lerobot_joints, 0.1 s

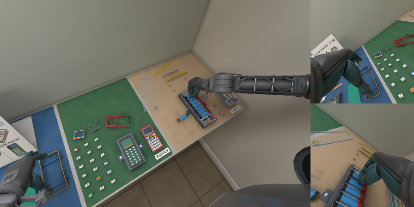R joints -1 77 -37 117 23 -40 61, 424 -373 872, -1 0 -100, 100 0 -1, 0, tips 16 39 123, 17 52 125, 6 43 74, -10 40 66. L joints -31 46 9 142 26 -71 32, 368 312 980, 0 1 -100, -100 0 0, 96, tips 15 12 123, 21 -106 124, 4 -106 125, -13 -107 122. Torso joints 452. Base. Camera 184 50 1499, 39 -30 -87, -51 -86 7
{"right_j1.pos": -1.2, "right_j2.pos": 77.1, "right_j3.pos": -36.7, "right_j4.pos": 117.0, "right_j5.pos": 23.1, "right_j6.pos": -40.0, "right_j7.pos": 61.3, "right_grip.pos": 0, "right_thumb_x.pos": 15.7, "right_thumb_y.pos": 39.4, "right_thumb_z.pos": 123.4, "right_index_x.pos": 17.1, "right_index_y.pos": 52.1, "right_index_z.pos": 124.5, "right_middle_x.pos": 6.3, "right_middle_y.pos": 43.3, "right_middle_z.pos": 73.6, "right_ring_x.pos": -9.9, "right_ring_y.pos": 40.2, "right_ring_z.pos": 65.9, "left_j1.pos": -30.7, "left_j2.pos": 46.2, "left_j3.pos": 9.0, "left_j4.pos": 141.9, "left_j5.pos": 25.8, "left_j6.pos": -70.7, "left_j7.pos": 31.9, "left_grip.pos": 100, "left_thumb_x.pos": 15.0, "left_thumb_y.pos": 12.0, "left_thumb_z.pos": 123.1, "left_index_x.pos": 21.1, "left_index_y.pos": -105.6, "left_index_z.pos": 124.2, "left_middle_x.pos": 4.0, "left_middle_y.pos": -106.2, "left_middle_z.pos": 125.3, "left_ring_x.pos": -12.6, "left_ring_y.pos": -106.9, "left_ring_z.pos": 121.5, "t1.pos": 452.1, "forward.pos": 0.0, "left.pos": 0.0, "turn_left.pos": 0.0}

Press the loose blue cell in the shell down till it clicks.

{"right_j1.pos": -1.8, "right_j2.pos": 75.8, "right_j3.pos": -37.0, "right_j4.pos": 115.9, "right_j5.pos": 21.2, "right_j6.pos": -39.4, "right_j7.pos": 61.6, "right_grip.pos": 0, "right_thumb_x.pos": 15.1, "right_thumb_y.pos": 38.4, "right_thumb_z.pos": 124.5, "right_index_x.pos": 16.4, "right_index_y.pos": 55.3, "right_index_z.pos": 125.9, "right_middle_x.pos": 6.3, "right_middle_y.pos": 43.2, "right_middle_z.pos": 75.0, "right_ring_x.pos": -9.9, "right_ring_y.pos": 40.2, "right_ring_z.pos": 66.9, "left_j1.pos": -30.8, "left_j2.pos": 46.2, "left_j3.pos": 9.1, "left_j4.pos": 141.9, "left_j5.pos": 25.9, "left_j6.pos": -70.7, "left_j7.pos": 31.8, "left_grip.pos": 100, "left_thumb_x.pos": 15.0, "left_thumb_y.pos": 12.0, "left_thumb_z.pos": 123.1, "left_index_x.pos": 21.1, "left_index_y.pos": -105.6, "left_index_z.pos": 124.2, "left_middle_x.pos": 4.0, "left_middle_y.pos": -106.2, "left_middle_z.pos": 125.3, "left_ring_x.pos": -12.6, "left_ring_y.pos": -106.9, "left_ring_z.pos": 121.5, "t1.pos": 452.1, "forward.pos": 0.0, "left.pos": -0.2, "turn_left.pos": 0.0}
